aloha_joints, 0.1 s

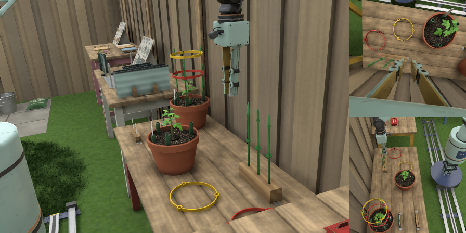R joints 82 46 88 1 47 8, 150 -853 380, 1 2 -100, 100 -1 1, 26. Torso joints 149. Base. Camera -845 -318 699, 90 -28 -35, -32 -94 -8
[1.435, 0.806, 1.539, 0.012, 0.816, 0.138, 0.15, 0.149, 0.000, 0.000, 0.000]

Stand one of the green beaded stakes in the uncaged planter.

[1.467, 0.855, 1.458, -0.001, 0.830, 0.116, 0.15, 0.149, 0.000, 0.000, 0.000]
